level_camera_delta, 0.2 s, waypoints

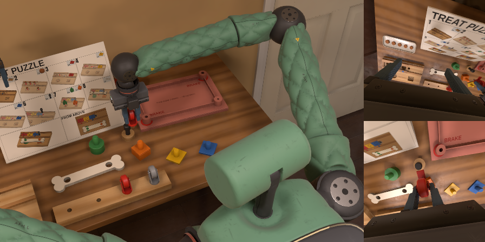R -172 1098 1089, 0 100 -1, 92 0 39, 27. L -579 923 1040, 0 100 0, 90 0 43, 110. Camera 1231, -1 71 70, 100 1 0

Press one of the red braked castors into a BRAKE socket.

R517509547500500500490 L500500500500500500500
